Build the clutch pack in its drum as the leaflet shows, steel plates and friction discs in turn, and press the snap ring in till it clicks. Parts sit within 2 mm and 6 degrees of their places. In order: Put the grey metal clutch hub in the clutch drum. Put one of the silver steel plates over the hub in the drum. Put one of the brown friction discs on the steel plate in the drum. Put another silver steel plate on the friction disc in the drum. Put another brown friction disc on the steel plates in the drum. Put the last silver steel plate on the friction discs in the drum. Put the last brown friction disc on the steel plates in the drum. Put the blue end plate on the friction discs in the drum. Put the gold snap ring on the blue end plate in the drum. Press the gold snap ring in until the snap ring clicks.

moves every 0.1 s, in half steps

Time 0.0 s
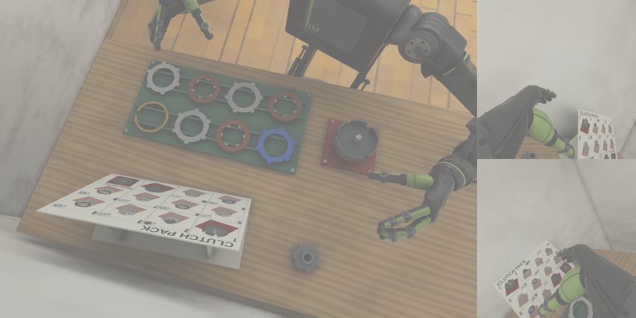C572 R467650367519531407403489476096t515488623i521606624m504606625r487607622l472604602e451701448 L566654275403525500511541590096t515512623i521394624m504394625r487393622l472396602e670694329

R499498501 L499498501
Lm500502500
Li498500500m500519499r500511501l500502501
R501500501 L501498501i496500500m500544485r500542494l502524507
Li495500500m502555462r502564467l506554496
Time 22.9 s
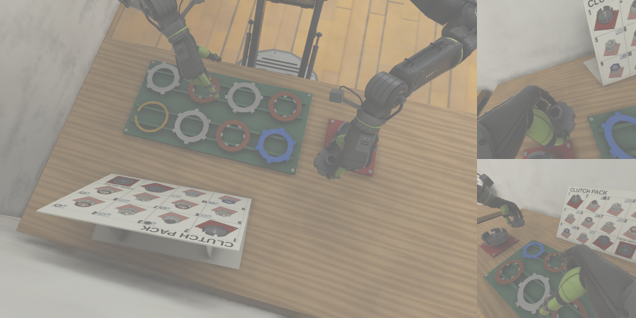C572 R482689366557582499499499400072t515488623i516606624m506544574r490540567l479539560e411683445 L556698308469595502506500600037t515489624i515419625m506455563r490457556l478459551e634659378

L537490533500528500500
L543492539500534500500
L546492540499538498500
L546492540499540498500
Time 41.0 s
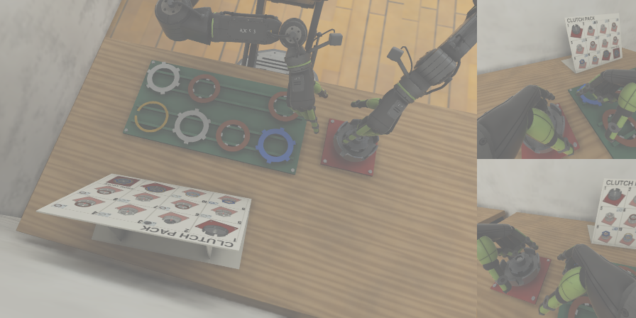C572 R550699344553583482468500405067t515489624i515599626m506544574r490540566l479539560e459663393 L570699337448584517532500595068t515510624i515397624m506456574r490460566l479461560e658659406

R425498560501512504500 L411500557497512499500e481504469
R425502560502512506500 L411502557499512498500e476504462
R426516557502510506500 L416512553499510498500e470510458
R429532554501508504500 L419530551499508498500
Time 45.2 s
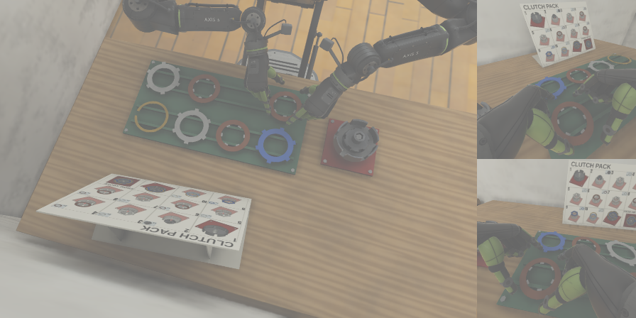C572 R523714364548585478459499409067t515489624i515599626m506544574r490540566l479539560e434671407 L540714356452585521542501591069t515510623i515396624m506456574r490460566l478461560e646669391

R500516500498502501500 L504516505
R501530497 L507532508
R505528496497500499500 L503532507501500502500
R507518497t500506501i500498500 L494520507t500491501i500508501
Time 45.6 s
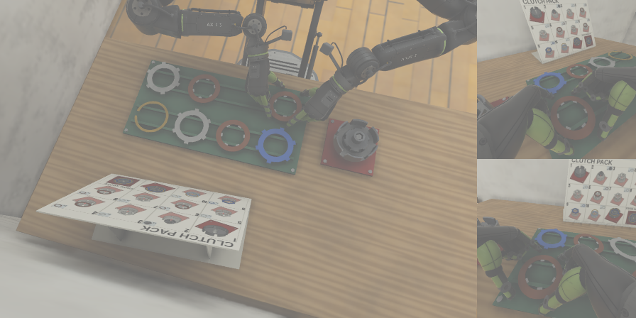C572 R524719363548585477459498409067t515489624i515599626m506544574r490540566l479539560e435675408 L541720357451585522542501591069t515510623i515396624m506456574r490460566l478461560e647671392

R504510500i500498500 L491510506
Rt500506501 Lt500492501i500507501
Ri500507498 Lt500498501i500501501
R501498502 Lt500493501i500505501m500500498r500500498l501500498
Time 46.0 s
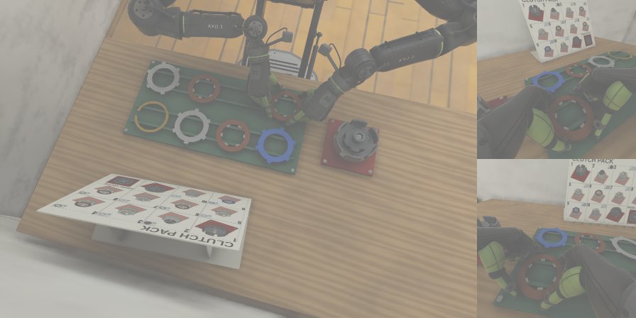C572 R524721363548584476459498409059t515496625i515597626m506544574r490540566l479539560e436676408 L540721357451584522542501591058t515503624i515403626m506456574r490460566l478461560e646672392

Rt500498500i500503499 Lm500500497r500500497
Rt500501500i500498500m500500497r500500498l500501498 Lt500495501m500500497l501500497
R499498503r500500497l501500497 Lt501496501i501505501m500500497r500500497
Rt500504501i500499500m500500497l501500497 Lt501495501m500500497r500500497l500500498
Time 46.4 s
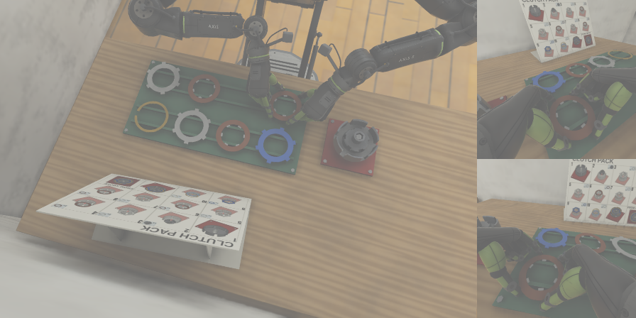C572 R524721362548584476459498409060t515495625i515595627m506544572r490540564l479539557e436676407 L540721357451584522542501591055t514502625i515406626m506456570r490460563l479461556e646672392

R499492503t500504501m500500497r500500497l501500498 L497490503m500500497r500500497l500500498
R501480502m500500497r500500497l500500498 L497480503t501494500i500503500m500500497r500499498l500499498
R503462501m500500497l500501498e503472490 L498462501r500499498
R506446500500500500500t501503501m500500497r499501498 L502446499l500499499
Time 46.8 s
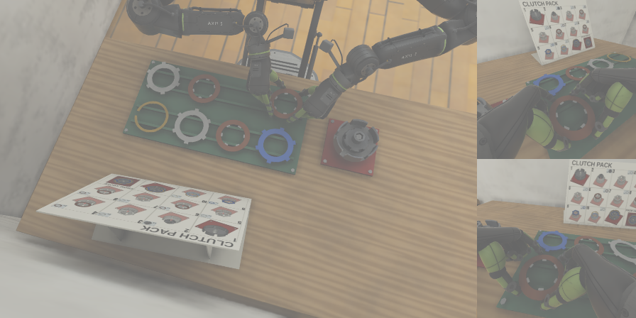C572 R525715362548584476459498409059t514495625i515595627m506544568r491540561l479540555e436673407 L540716357451584522542501591055t514501624i515406626m506456567r490459560l479460554e646670392

R516432491l500501499 L512430493
R525428486l500501499 L523426487
R526436485r500501499 L525436486
R520452490e523468482 L517452489
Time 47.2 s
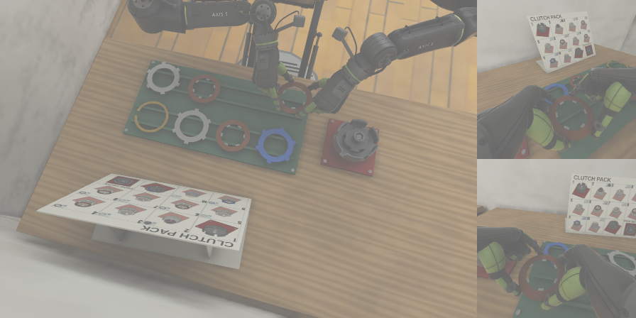C572 R530702359548585477459498409059t514495625i515595627m506544566r490541559l478541554e440666402 L545702354451584522541501591055t514501624i515406626m506456567r490459559l478459554e649664394

R511474496 L507472495
R502488499 L500488500
hold
hold
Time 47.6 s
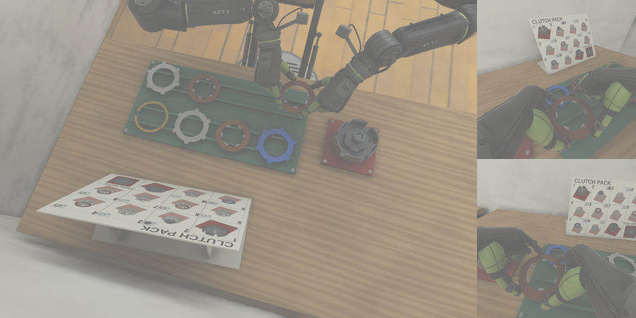C572 R530700359548585477459498409059t514495625i515595627m506544566r490541559l478541554e442663401 L545700353451584522542501591055t514501624i515406626m506456567r490459559l478459554e650663394

R514498492500496500500 L512498493498496501500
R529498480500492500500 L530498484498492501500t503495501i500504501r500499499
R547498466499488503500 L548498474500488500500
R558498457499486503500e546494475 L558498466501486502500
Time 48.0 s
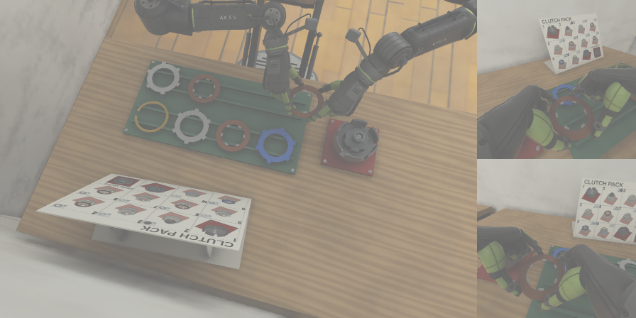C572 R538700353549585480465498406059t514495625i515595627m506544566r490541559l478541554e446663399 L553700349449584518536501593055t514501624i514406626m506456567r490458559l478460554e653662398

R565496448500484500500e554490474 L566498461501482502500
R569496447500482500500e555490476 L572496459501480502500
R570494444498480501500 L574494458501480502500
R573496445498480501500 L574496458500482500500
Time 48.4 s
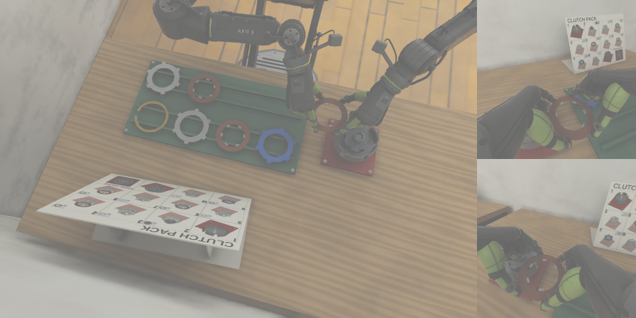C572 R551700343550586486476499403059t514495625i514595627m506544566r490541559l478541554e458661394 L567700341446583512524501597055t514501624i514406626m506456567r490458559l478460554e658660406

R575494444498482501500 L573496456500482500500
R573496445498482501500t503504501 L571498457501480502500
R566496450498482501500e575490488 L564500462501482502500
R558500457498484501500 L556504467500484500500e508492514
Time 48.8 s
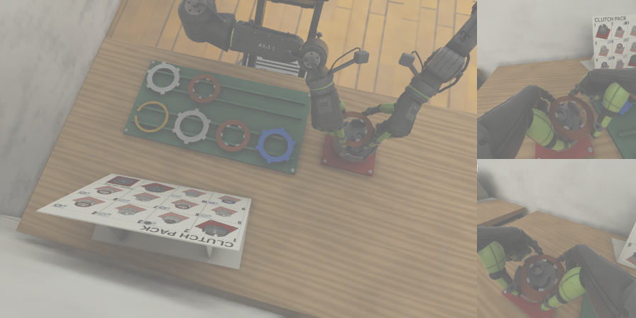C572 R567700331551586494490498401060t514494625i514595627m506544566r490541559l478541554e474661390 L583700331444583505510501599055t514501624i514406626m506456567r490458559l478460554e661658412

R536510473 L533512480498490501500e502494506
R517520489500496500500 L514520492e501498502
R504518500 L500518500e499504498
Le499502498
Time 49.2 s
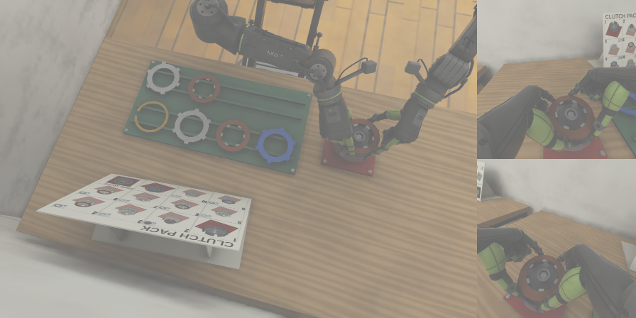C572 R572703327550586496495499400060t514494625i514595627m506544566r490541559l478541554e480661390 L588704328444583502506502600055t514501625i514406626m506456567r490458559l478460554e661657413

L495498504
hold
R498500505
R498504505498502501500 L493502503
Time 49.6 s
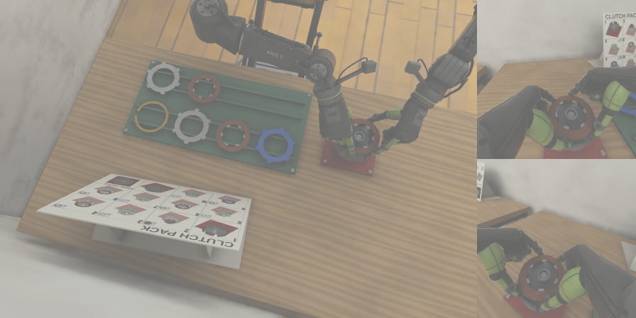C572 R572703327550586496495498400060t514494625i514595627m506544566r490541559l478541554e480661390 L588704328444583502506502600055t514500625i514406626m506456567r490458559l478460554e661657413

R496508506 L493506503t501496501i502504501
R496510506 L493508503
R497508503t502504501i500501500 L493508503t501496500i501503500
R497504503t501501500 L495504504500502500500t501499500i500501500
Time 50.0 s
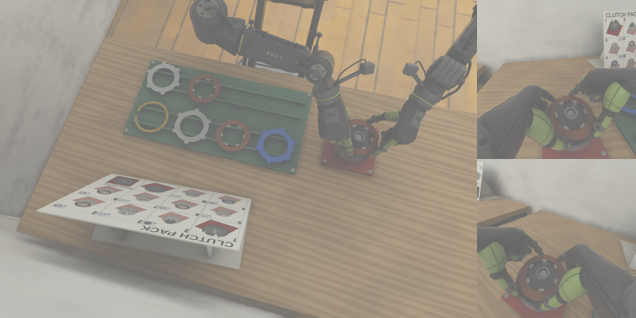C572 R572705327550586495494497400060t514494625i514596627m506544566r490541559l478541554e480662390 L588706328444583502506502600055t514501624i514405626m506456567r490458559l478460554e661658413

Rt500499500 Lt500501500i499499500
R497502503500502500500 Lt500503500i499497500
Lt500505500i500496500
Lt501509499i501494499m500500503r500501503l500500502
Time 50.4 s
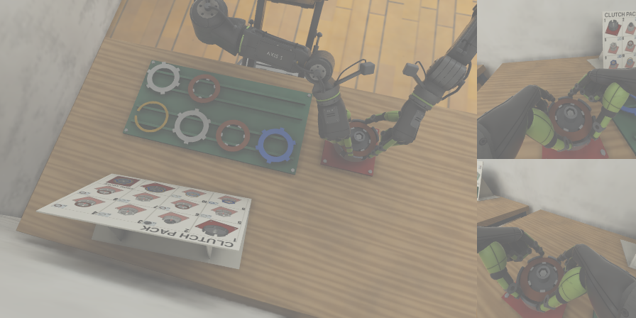C572 R572705327550586495494498400062t515493625i514596627m506544566r490541559l478541554e480663390 L587706328444583502507502600061t515504625i514401626m506456567r490458559l478460554e661658412

Lt500509498m500500505r500502503l500500503
R497498503t499500500 Lt500507498m500500506r500502504
Lt500501500r500501503
Rt498500500 Lt500499501m500500503l500500502
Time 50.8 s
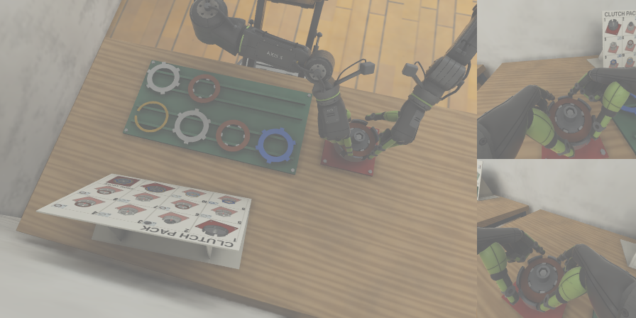C572 R572705327550586495493498400061t515493625i514596627m506544566r490541559l478541554e480663390 L587706328444583503507502600070t515512623i515398625m506456573r490461563l478460557e661658412

Lt500497501r500500502
L499496503r500500502
R496496501 L501494502r500499502l501501502
R490484502t497500500 L505484502
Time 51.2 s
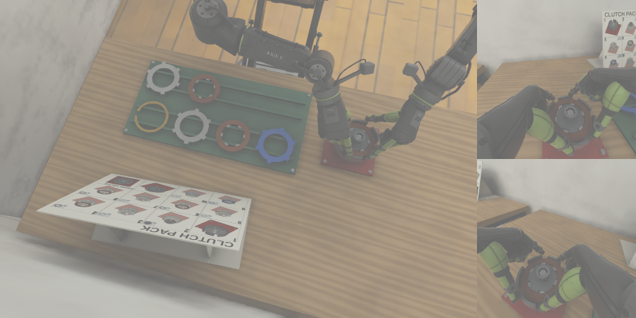C572 R571705327550586495493498400061t515493625i514596627m506544566r490541559l478541554e480663390 L588706328444583502507502600067t515509624i515398625m506457574r490460565l478460559e661658412

R486472501 L510472503
R486468503t499499500i500501500m500500502r500500501l500499501 L510468503
R491472504t501498500i500504499m500500504r500500502 L506472504
R494480502t502498500i500505499m500500506l500500502 L503482503
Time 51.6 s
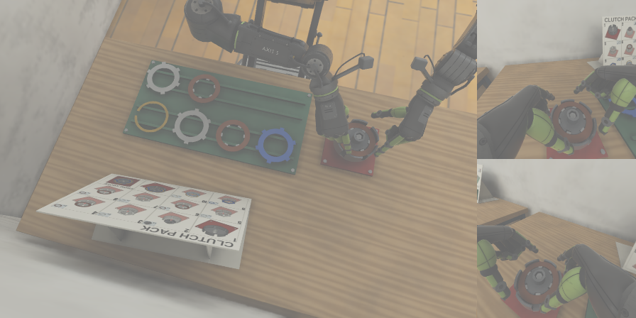C572 R569700327550586495493498400063t513492624i514597626m506544568r490541560l478540554e478660390 L590701328444583502507502600067t515509624i515398625m506457574r490460566l479461560e662657414

Ri501505499m500500505r500500502l500500502
Rt501499500r500500502
Ri501503499m500500502r500500502l500500502
R500500504r500500502 L499498503
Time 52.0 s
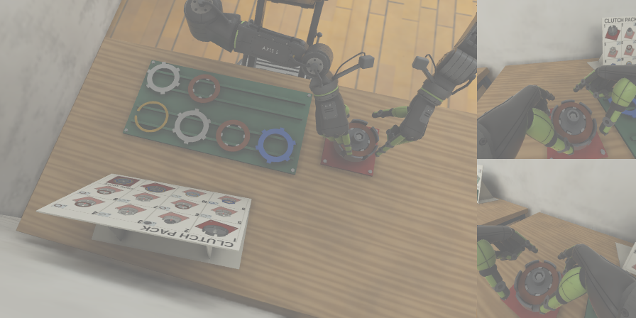C572 R569699327550586495493498400066t515491624i515602625m506543574r490541563l478540557e477660390 L590700328444583502507502600067t515509624i515398625m506457574r490460566l479461560e662656414

R503502514501506504500r500500502l500500502 L507498497500506500500
R509506522501512508500r500500502 L518496491500512500500
R512506525502514510500l501500501 L523494489501514502500
R513508527503516512500r500499501l501499501 L525492488501514502500
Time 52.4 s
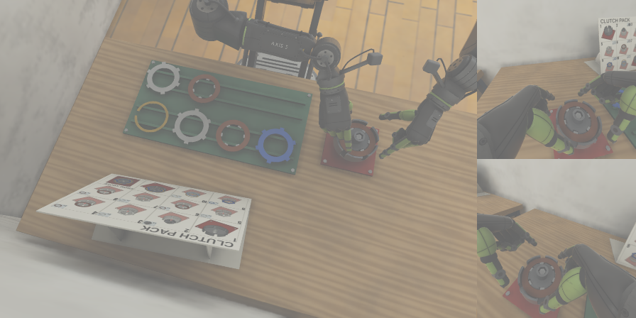C572 R570700331545589492487498401067t515491624i516603625m506543574r490541565l478540558e481659390 L593700326444582507514501599067t515509624i515398625m506457574r490460566l479461560e661657413

R511508528503518514500r500499501 L525492488500516500500
R512510530503516512500 L522492489500516500500
R508516520501510508500 L514494492501512502500
R503522512501506504500 L506496498
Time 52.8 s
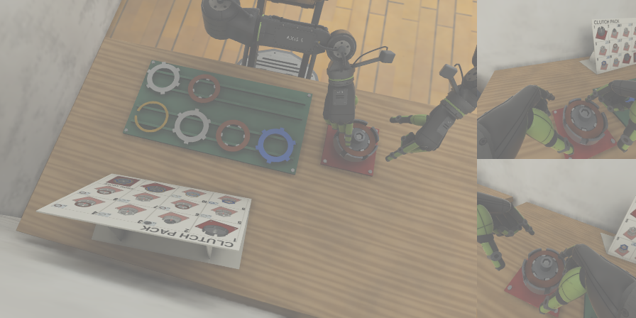C572 R573704336537592489476499403067t515491624i516603625m506543574r490540566l479539559e487658390 L598699324444582514525501597067t515509624i515398625m506457574r490460566l479461560e660658411

R500520504 L500496500
R497512503 L501496502
hold
R498502505
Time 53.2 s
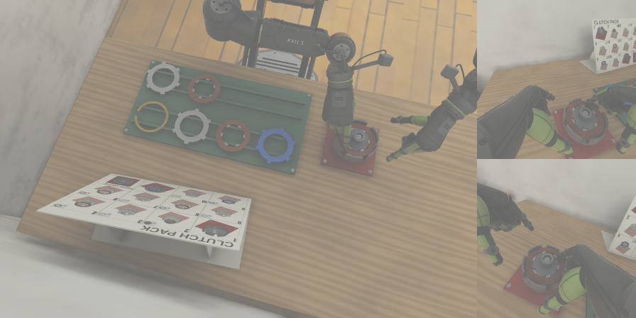C572 R573707336537593490475499403067t515491624i516603624m506543574r490540566l479539559e488660390 L599698324444582514525501597067t515509624i515398625m506457574r490460566l479461560e660658411

R496500506i499500500
R494500507
hold
R496498506
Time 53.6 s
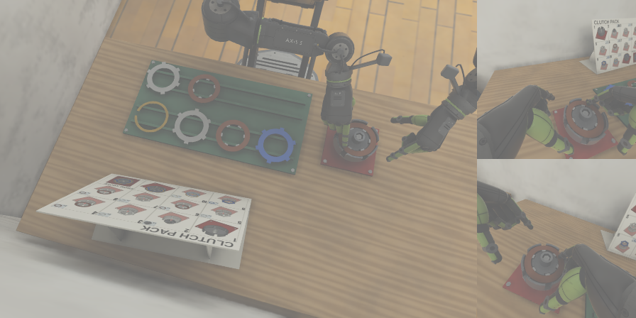C572 R572707337536593490475499403067t515491624i515603624m506543574r490540566l479539559e487660390 L599699324444582513525501597067t515509624i515398625m506457574r490460566l479461560e660658411

R499498503
R500498500
R501498497
R501496497i500499500
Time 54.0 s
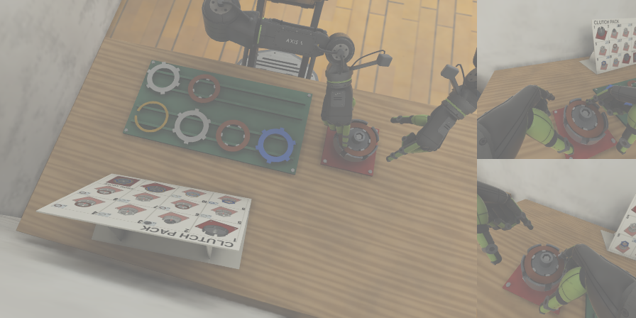C572 R572707336536593490475499403067t515491624i515603624m506543574r490540566l479539559e488660390 L599698324444582513525501597067t515509624i515398625m506457574r490460566l479461560e660658411

R499482498 L494498502
R496468500499500496500e497484499 L493498503
R487470494496500489500e478486498 L483500507
R482478488495500483500i500501500e470502499 L476500510
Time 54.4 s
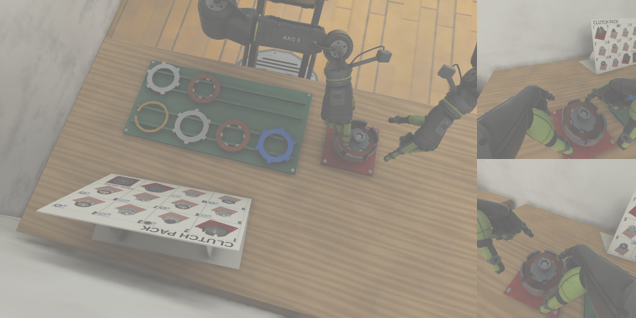C572 R571703334541590488475498403067t515491624i515602624m506543574r490540566l479539559e485658390 L597699324444582513525501597067t515509624i515398625m506457574r490460566l479461560e660658411

R481486486496500478500e466518501 L472502511
R483484485496498478500e462514502 L471500509
R483494490495498483500 L476506510
R488490492495500487500 L481498507
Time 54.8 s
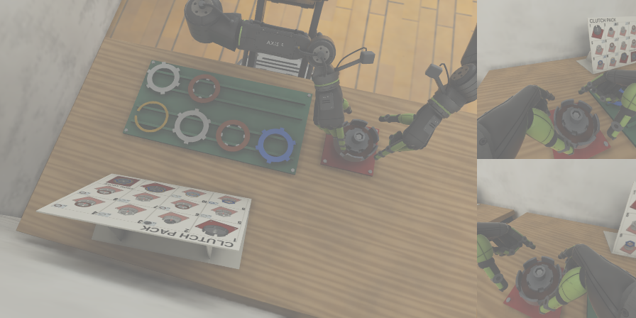C572 R568700331553583485475499403067t515491624i515603624m506543574r490540566l479539559e477661390 L592700325444582513524501597067t515509624i515398625m506457574r490460566l479461560e660658410

R494492496497500493500 L489496504
R496496501499500496500
hold
R499498503
R495498504t500497499i500503499 L495496504t500503499i501497499
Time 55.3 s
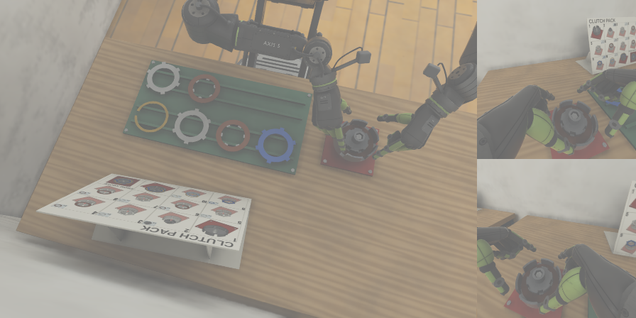C572 R568700330555582484475499403067t515491624i515603624m506543574r490540566l479539559e476662390 L591700326444582513525501597067t515509624i515398625m506457574r490460566l479461560e660658410

R474498506500498500500 L473496507
R447498508 L446496511500498500500
R419498513502496499500 L418496515499496498500e486500471
R402498518502494499500 L400494520499496498500
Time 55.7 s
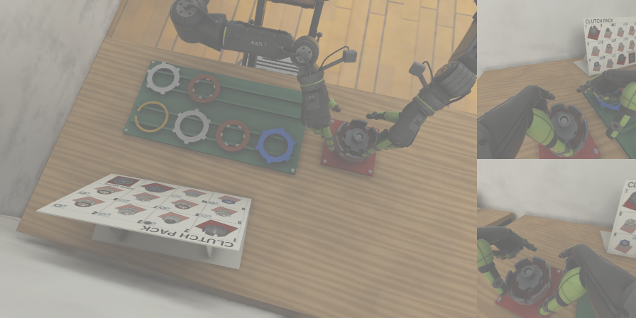C572 R558700332556582486476499403071t515488623i515606624m506543574r490540566l479539559e465663392 L581700327444582513523501597070t515512623i515397625m506457574r490460566l479461560e658659406

R395496518e402496530 L392494521500496500500
R397498517500496500500e408492534 L392498521501494502500
R396496515500494500500e412490539 L394496521500494500500
R397498517501494502500e412496548 L396498520500494500500
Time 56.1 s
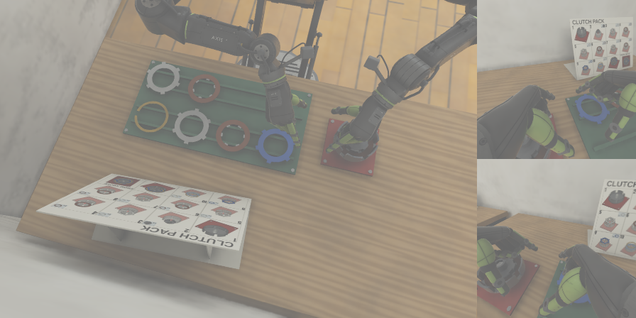C572 R538700334556582487479499402072t515488623i515606624m506543574r490540566l479539559e444662399 L560700330444582511520501598070t515512623i516397625m506457574r490460566l479461560e651661395

R397496517500494500500e419494551 L393494519500494500500
R394498516502494499500e423492556 L392496521500494500500
R394500516502494499500e427492561 L394496521500494500500
R397494517500494500500e434488563 L396494520501494502500
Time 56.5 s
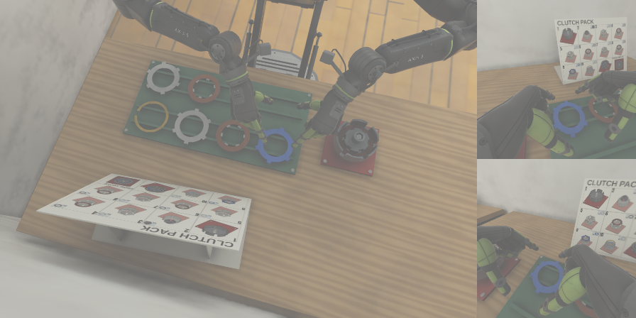C572 R513699338557582490484499401072t515488623i515606624m506543574r490540566l479539559e427660412 L535699334444582509516500599070t515512623i516397625m506457574r490460566l479461560e638664382

R397498517500496500500 L396496520500494500500
R399498516502496499500 L394498521500496500500
R398504515502496499500 L393504519500496500500e402516455
R396512515500496500500 L396514520500496500500e399514463
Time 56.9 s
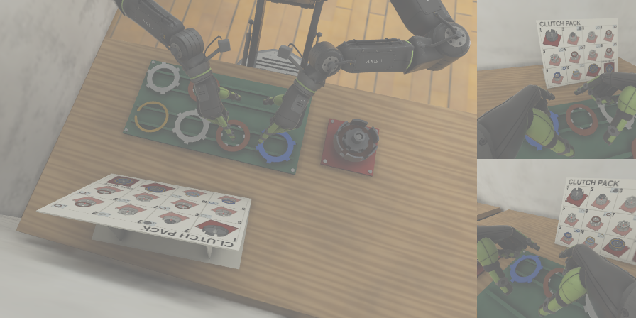C572 R491700341557582492487500401072t515488623i515606624m506543574r490540566l479539559e415659426 L512700337443582507512500599071t515512623i516397625m506457574r490460566l479461560e618668370

R401524516 L400522518e403518472
R406532514 L404530519e406524481
R413534513 L412534518e409524489
R417534514 L416534516
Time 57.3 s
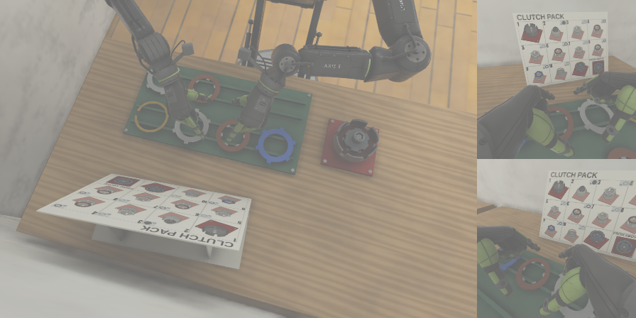C572 R470706344557582493488500401072t515488623i515606624m506543574r490540566l479539559e408660438 L491706341443582507512500599071t515512623i516396624m506457574r490460566l479461560e598672366

R421534512 L420534515
R425534511 L422534514
R437528510 L436528512
R456520509 L454520510e451508507
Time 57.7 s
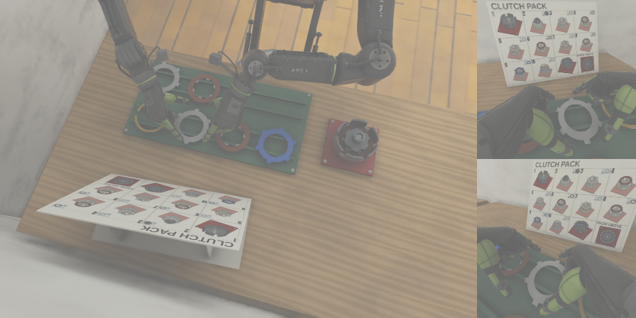C572 R454714346557582493488500401072t515488623i515606624m506543574r490540566l479539559e406664445 L474714343443582507512500599071t515512623i516396624m506457574r490460566l479461560e581677367

R479508506 L481506506
L497500503
hold
L503498501
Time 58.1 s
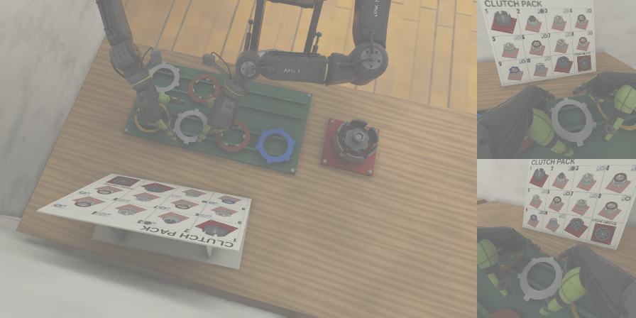C572 R451715346557582493488500401072t515488623i515606624m506543574r490540566l479539559e406664446 L471715344443582507512500599071t515512623i516396624m506457574r490460566l479461560e578677367

hold
hold
R504496500 L504496500
R506496500
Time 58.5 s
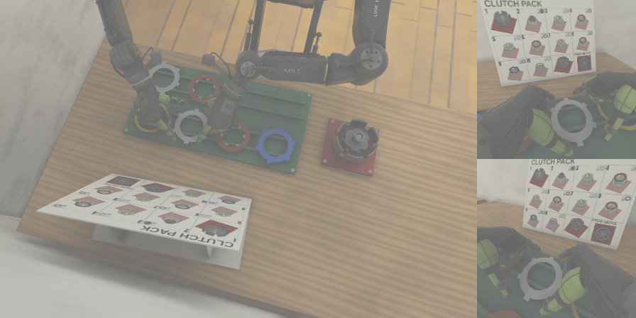C572 R451715346557582493488500401072t515488623i515606624m506543574r490540566l479539559e406664446 L471715344443582507512500599071t515512623i516396624m506457574r490460566l479461560e579677367

hold
hold
hold
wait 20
R501514497500496500500t500505502i500495502 L501518502500496500500t500495501i500501500
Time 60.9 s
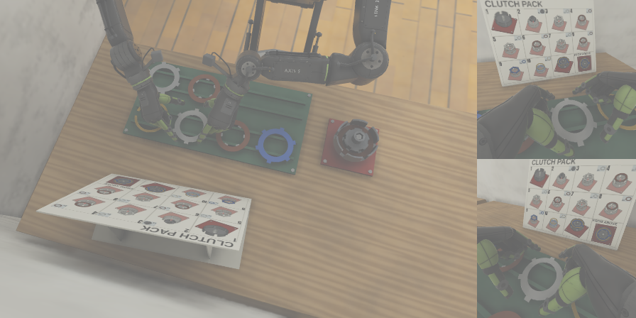C572 R451715346557582493488500401072t515488623i515606624m506543574r490540566l479539559e406664446 L471715344443582507512500599071t515512623i516396624m506457574r490460566l479461560e579677367

R500528496498492501500t500509503m500500499 L499536503500492500500t500489503i500505502m500500499r500500499l500500499
R507528495t500508501i500496501m500500501 L494534502t500491501m499500500r499500500l500501500
R512514497i500494500 L490516502t500494500i499503500m499500500
R513506501500502500500t500502499i500495500m500500501 L491504504498502501500i499502499m500500501
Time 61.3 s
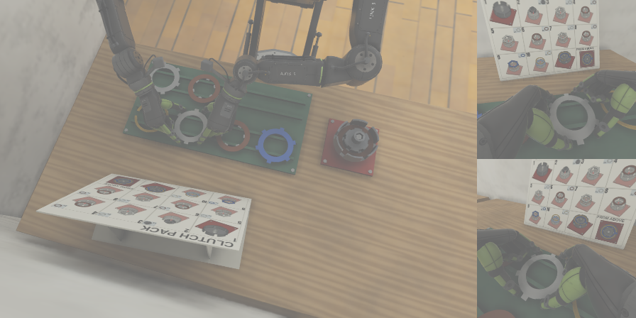C572 R452721345557582495492499400060t515497625i515600625m506543575r490540566l479539559e407667444 L470721344443582505508500600058t515502625i515402626m506457574r490460566l479461560e576681368

R512500504500506500500t500499500i500498501 L493498503498506501500t500501500i500499500m501500500
R511498506500514500500t501505501i500495502m500500499e496484506 L497498497501514502500t501495501i501504501m501500499r500500499l500499499
R507498508500522500500t502508502i501492502m500500497r500500497l500500497 L498498494501520502500t502492502i501507502m500500497r500500497l501500497
R506498510500524500500l501500497 L502498493500524500500m500500497
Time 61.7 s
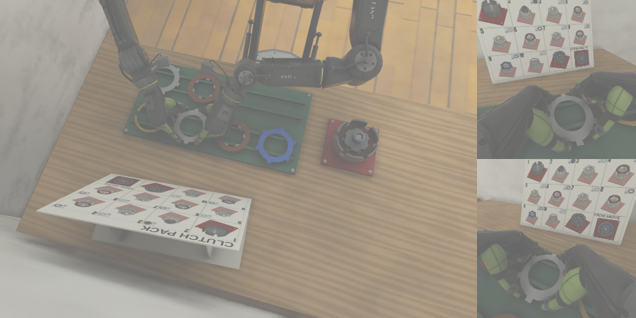C572 R453721346556582489482499402060t514496624i514599625m506543574r490540565l479539559e406665445 L468721343443582510517500599060t514504624i515402626m506456573r490460565l479461559e577681368

R506498510500524500500t502506501i501494501r500500498l501500499 L500498494500526500500t501493501i500505501l501500499
R506498509499520498500t501502500i500499500m500500501r500500501l500500501 L500498494500522500500t500498500i500502500m500500501r500500501l500500501e506482493
R503498507499516498500t500498500i500501500m500500502r500500502l500500502 L503496497498514501500t500502500i500499500m500500502r500500502
R495496509t500496500i500503500r500500502 L511496496498506501500t500504500i500496500
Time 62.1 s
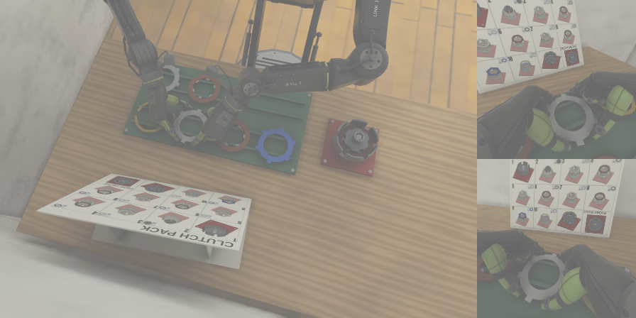C572 R453721347555581480468499405061t514495624i515601625m506543573r490540564l479539558e405665448 L468721342446582518532501595060t513504624i515402626m506457573r490460564l479461558e579677367

R488496507t500495499i500504499l500500501 L517496495t500505500i500495499l500500501
R485498506501496502500t500494499i500504499r500500501l500500501 L520498496500496500500t501507498i500495498m500500501
R488500503501490502500t501496499 L517498500500490500500r500500501
R491498495500482500500 L512498508502480499500t501503499
